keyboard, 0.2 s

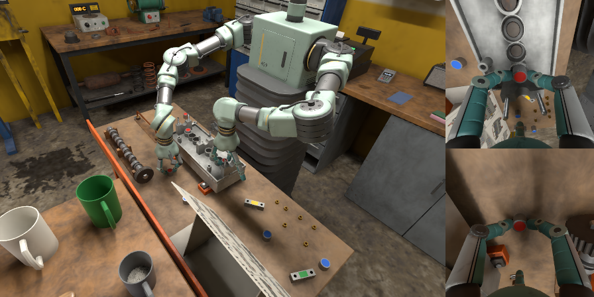R -191 752 731, 0 100 0, -100 0 5, 87, tips 0 -21 147, 18 11 147, -98 56 127. L 46 652 680, 4 100 2, 47 -4 88, 88, tips 0 22 147, 18 -10 146, -97 -56 127. Base. Camera 780, 3 65 76, 100 -5 0

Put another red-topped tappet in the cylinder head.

R> x15 L> f5 w1 x15
